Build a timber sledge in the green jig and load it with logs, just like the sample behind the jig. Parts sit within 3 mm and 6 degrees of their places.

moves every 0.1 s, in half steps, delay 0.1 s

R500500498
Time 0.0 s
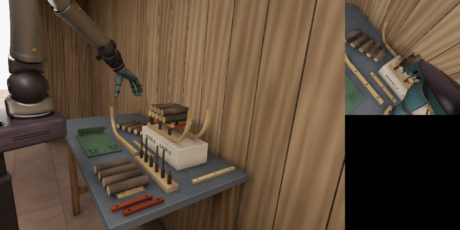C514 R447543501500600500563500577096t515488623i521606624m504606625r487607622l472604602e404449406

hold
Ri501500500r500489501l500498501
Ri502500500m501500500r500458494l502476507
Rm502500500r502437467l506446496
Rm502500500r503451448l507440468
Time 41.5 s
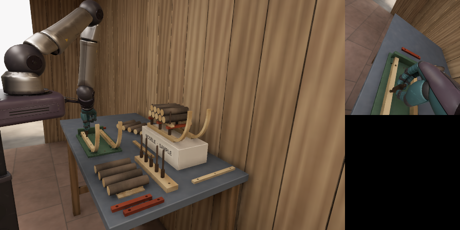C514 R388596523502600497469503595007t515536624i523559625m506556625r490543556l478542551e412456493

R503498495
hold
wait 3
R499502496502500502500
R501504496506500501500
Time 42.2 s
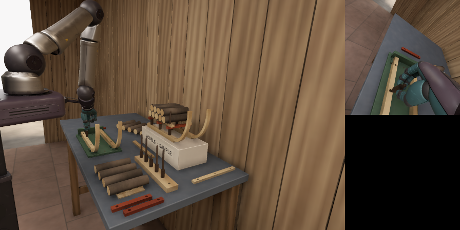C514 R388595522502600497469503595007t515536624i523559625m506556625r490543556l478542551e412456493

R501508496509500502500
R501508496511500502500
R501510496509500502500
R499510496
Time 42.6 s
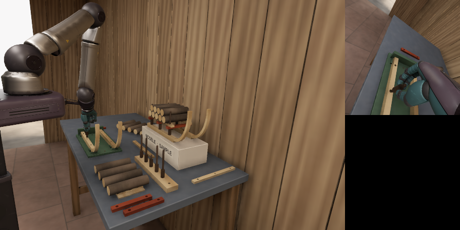C514 R388597522501600502469498595007t515536624i523559625m506556625r490543556l478542551e415460494

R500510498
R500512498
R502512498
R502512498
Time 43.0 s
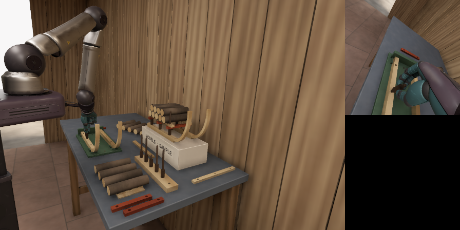C514 R388599522500600504469497595007t515536624i523559625m506556625r490543556l478542551e416462496

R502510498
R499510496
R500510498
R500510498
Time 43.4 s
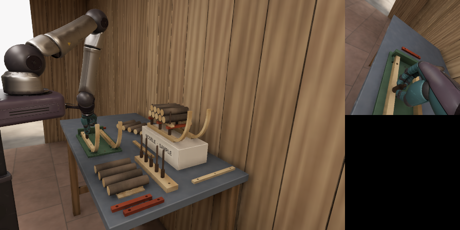C514 R388601522500600503469497595007t515536624i524559625m506556625r490543556l478542551e416465497

R500508498
hold
hold
Rt502510497
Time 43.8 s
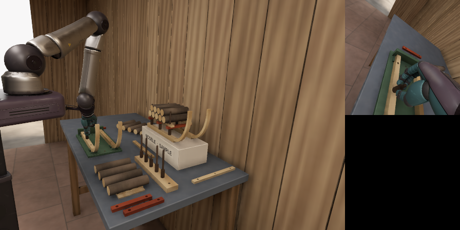C514 R388603522500600504469497595007t515535624i523559625m506556625r490543556l478542551e416466498

Rt501505499i499497499m500499500
R499498496t500499500i500501500m500501500
Rt500498500i500502500m500503500
R500494498t500496500i500504500m500505500
R500484498t500491500i500509500m500511500r500499502l500499502
R502468498i500507500r500497504l500499503
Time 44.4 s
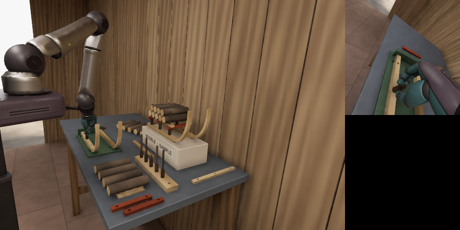C514 R388602522500600503469497595018t514530624i524565625m506562625r490543557l478542551e416465497

R503444495500502500500t501495500i500503500r500498506l501498506
R507418494500506500500m500501500r500499503l501499503
R518402486500512500500r500500502
R530396476498516500500r500500502l500500502
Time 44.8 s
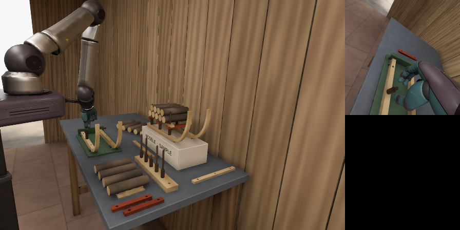C514 R389589522501600504472497596027t515525624i523568625m506568625r490540562l478540556e413452488

R550402463498518500500l500500502
R566412454496518501500r500500502
R582428443496520501500r500500502l500500502
R593440436496520499500r500500502
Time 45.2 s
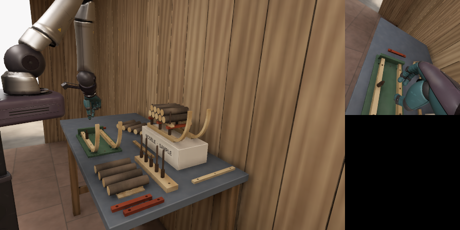C514 R400573514501600502483498599027t515525624i523568625m506568625r490540564l478540558e413436466

R600452431496522499500
R604460428496520501500l501499501
R605470426496520501500e510484398
R609476425496520501500
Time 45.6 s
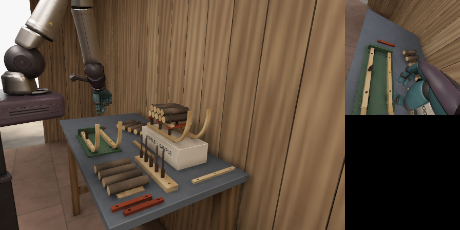C514 R418565502501600500496500600027t515525624i523568625m506568625r490540566l479539560e415431445

R607484425496522501500
R609488425496522501500
R607492425496520501500
R609496425496520499500
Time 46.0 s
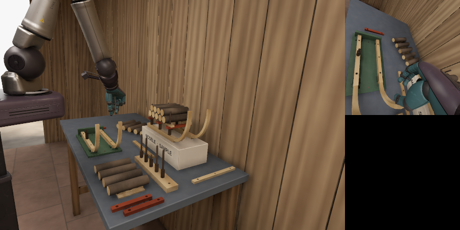C514 R438563489500600498509502600027t515525624i523568625m506568625r490540566l479539560e415430436

R607502425496520499500
R607508423496522501500
R607514425496522501500
R607522425496522501500e551530481
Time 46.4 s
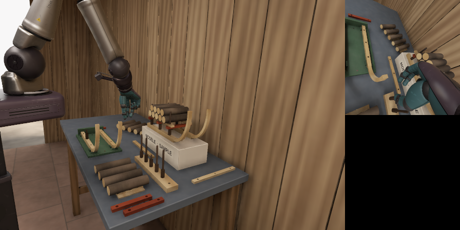C514 R457564475499600496522505597027t515525624i523568625m506568625r490540566l479539560e420432434

R602536430498520500500
R595548434498520500500
R582560443498518500500
R566570454496518501500
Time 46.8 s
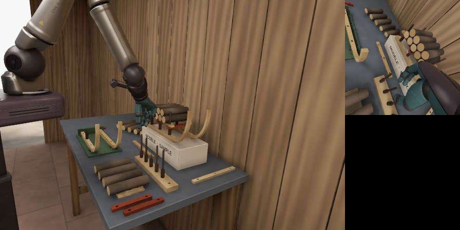C514 R475572463497600494534506594027t515525624i523568625m506568625r490540566l479539560e432440431

R548580466496516499500
R534584475498516498500e562566465
R519574484498514498500e552560463
R509558492498510500500e538548468
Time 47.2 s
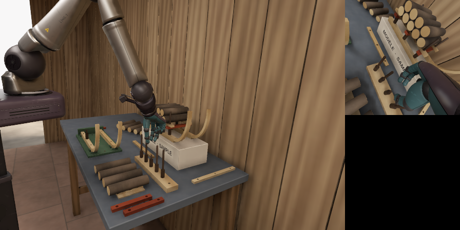C514 R482587458496600493543508590027t515525624i523568625m506568625r490540566l479539560e443452426

R502534498e521528482
Re508514490
hold
hold
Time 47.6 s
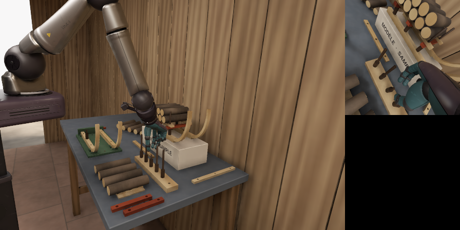C514 R483591458496600492545509589027t515525624i523568625m506568625r490540566l479539560e446456424

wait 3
R496498501
hold
R496498501
hold
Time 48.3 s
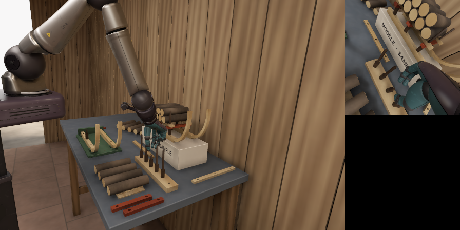C514 R482591458496600492545509589027t515525624i523568625m506568625r490540566l479539560e446455423

hold
R496516501t500503500i500499500m500499500
R496536503502502498500t500509498i500496499m500497499r500500498l500500498
R496556503t500504500i500499500m500499500r501500500l500500499
R498566500t501508498i500496499m500496499r500500498l500500498
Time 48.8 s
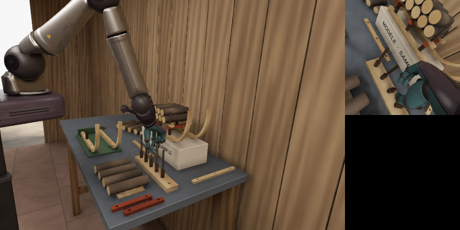C514 R482596459496600493546508589019t515531623i523565625m506566624r490540565l479539559e449460420

R498560500500500500500t500496501i500501501m500501501r500500501l500500501
R498548498
R498528500
R498512498
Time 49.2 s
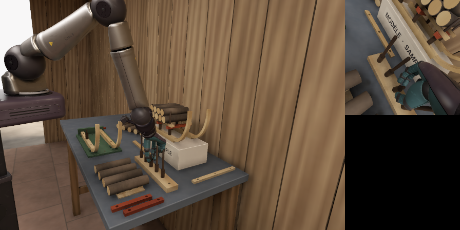C514 R482606459496600493546508589023t515528624i524566626m506566625r490540566l478539559e453469417

hold
hold
hold
Rt500505500i500494500m500495500
hold
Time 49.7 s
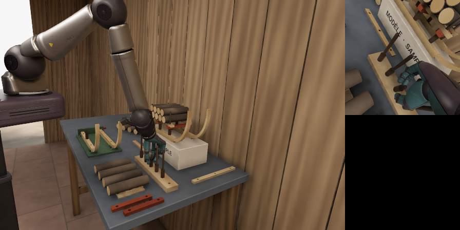C514 R482606459496600493546508589023t515528624i524566626m506566625r490540566l478539559e453469416

Rt500505500i500494500m500495500
Rt500504500i500493500m500495500
Rt500504500i500494500m500495500
Rt499500500i500493499m500495500
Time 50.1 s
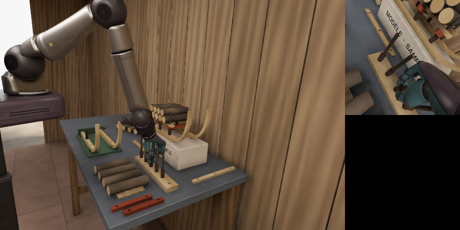C514 R482606459496600493546508589011t515533625i524558626m506560626r490540566l478539559e453469416

Rt500504499i499497499m500499499
Rt501510497i499496498m500497498r500500498l501500498
Rt502517495i499495498m500495497r500500497
Ri499493497m500494497r500500497l501500497
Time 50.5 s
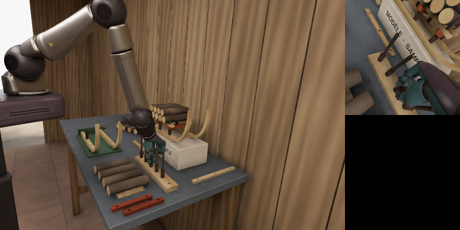C514 R482606459496600493546508589008t515534624i524556626m506558625r490540565l479539558e453469416

R498496500i498492497m500493497r500500497
R498484500m500492496r500500497l501500497
R498468500r500500497
R498450500t502514495r500500497l500500498
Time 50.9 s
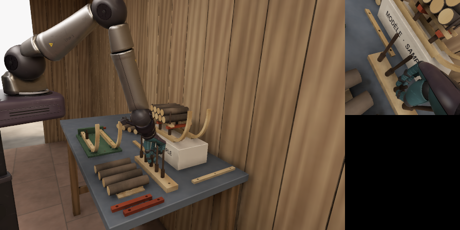C514 R482605459496600493546508589007t515535624i524555626m506559625r490540561l479539555e452467417

R496438501500496500500r500501497l500500498
R493420504500492500500t502512496i498494498m499493497
R489402506500486500500t502510497m499494497l500501498e446416548
R481388516500484500500i499494498r499501498e433410550
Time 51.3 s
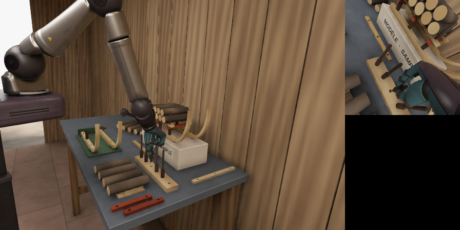C514 R482593459497600493543508590007t515535624i524556626m506559625r491541558l479539553e445455424

R472384524500482500500t502511497i499493498
R462392536502482500500t502513496m500493497r499501499l500501499
R456402544502482500500t502514495i498492497r500502499
R446416554500484500500l500501500
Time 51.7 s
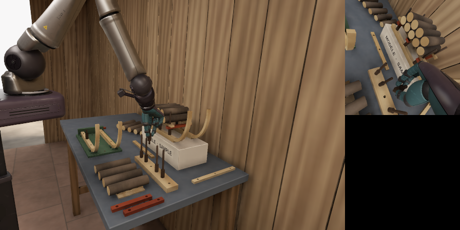C514 R477573464498600493533507594007t515535624i525555626m506558625r490542556l478541551e431440432

R437426562500484502500l500501500
R427440572500482502500
R422452579502482500500e439466521
R415466586502480500500e448474517
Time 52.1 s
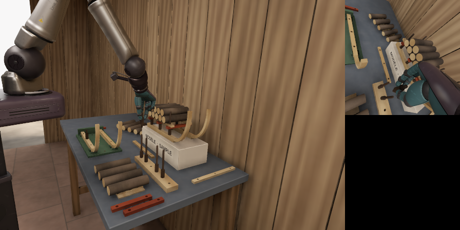C514 R466561476499600493523507597006t515535624i525555626m506558625r490543556l478542551e418432438

R410476592502480500500e457482519
R407486594502480500500e466488523
R407494594502480500500e477494525
R407502594502480500500e489500529
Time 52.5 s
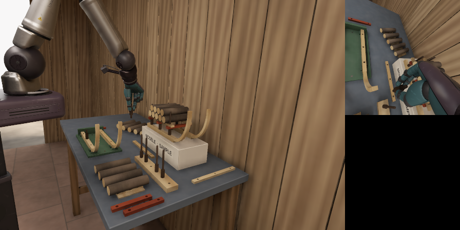C514 R451557493500600494511506599006t515535624i525555626m506558625r490543556l478542551e412429442

R407508594502480502500e502506532
R407516594502480502500e513512536
R409524594502480500500e524520540
R410532592502480500500e542530545
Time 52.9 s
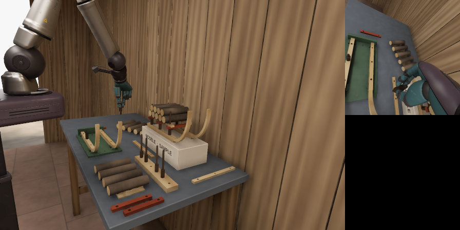C514 R434559510500600495498505600006t515535624i525555626m506558625r490543556l478542551e413431448

R414542589502480500500e562544545
R424552577502482500500e594566532
R433560564500484500500e638602505
R444566554502484502500e663638489
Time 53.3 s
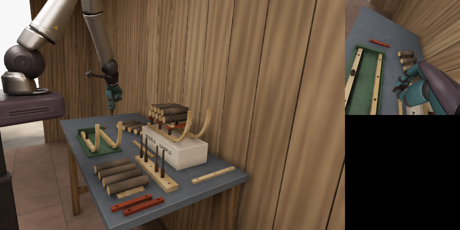C514 R420567526502600495486505599006t515535624i525555626m506558625r490543556l478542551e428442455

R451576551502482502500e653662500
R462588546506484501500e618662519
R470600535504484499500e584652530
R478594521504486499500
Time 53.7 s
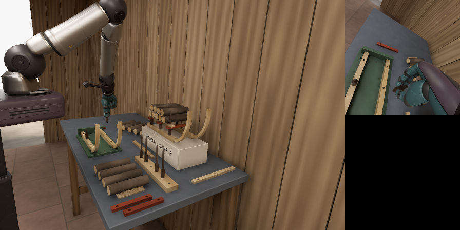C514 R411582535501600496476504597006t515535624i525555626m506558625r490543556l478542551e451469458

R487576509502488500500
R494550501502492500500
hold
hold
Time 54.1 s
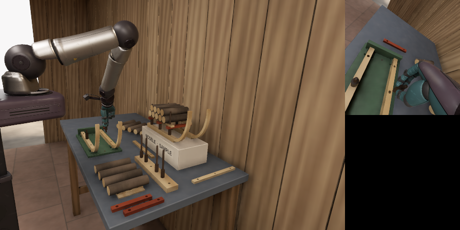C514 R409595537502600497469504595006t515535624i525555626m506558625r490543556l478542551e456482460

hold
hold
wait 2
R501500496
hold
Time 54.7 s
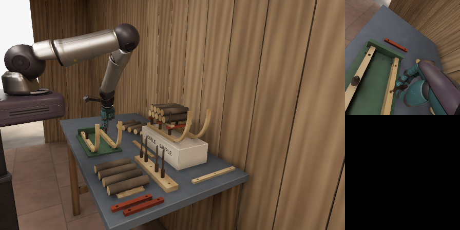C514 R409595537502600497469503595006t515535624i525555626m506558625r490543556l478542551e456483459

hold
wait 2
R498500498
R498504498
R500508498500500502500
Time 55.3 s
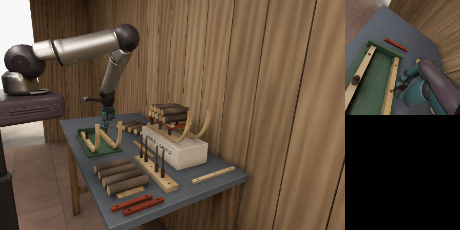C514 R409596537502600497469503595006t515535624i525555626m506558625r490543556l478542551e456483459

R500508498
R500510498t503514495i497491496
R500510498
R500510498
